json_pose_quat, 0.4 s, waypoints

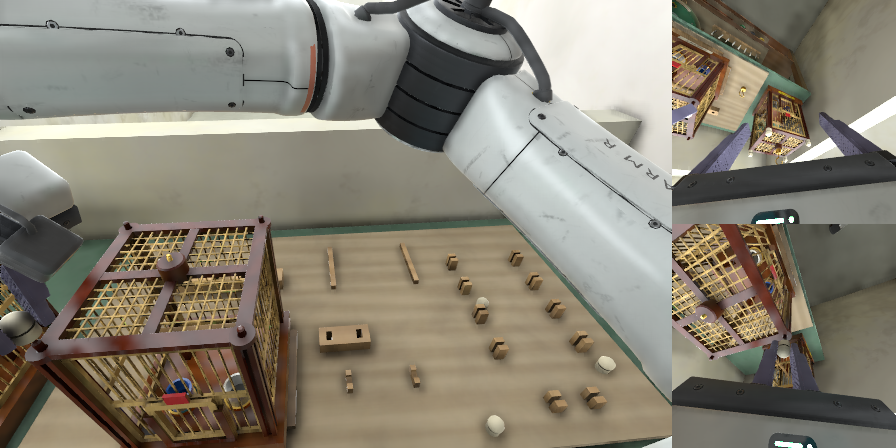R 435 158 336, 31 26 -91, -64 77 0, 23. L 340 383 430, 47 18 -87, -35 94 0, 128. Base. Head -25 37. Camera 149 -36 589, 72 -34 -60, -42 -91 0
{"right": {"position": [0.435, 0.158, 0.336], "rotation": [0.196, -0.332, 0.920, 0.070], "gripper": 0.023}, "left": {"position": [0.340, 0.383, 0.430], "rotation": [0.255, -0.170, 0.951, 0.046], "gripper": 0.128}, "base": [0.000, 0.000, 0.000], "head": [-0.434, 0.647]}

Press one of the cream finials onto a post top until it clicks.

{"right": {"position": [0.434, 0.156, 0.316], "gripper": 0.000}, "left": {"position": [0.340, 0.382, 0.430]}}
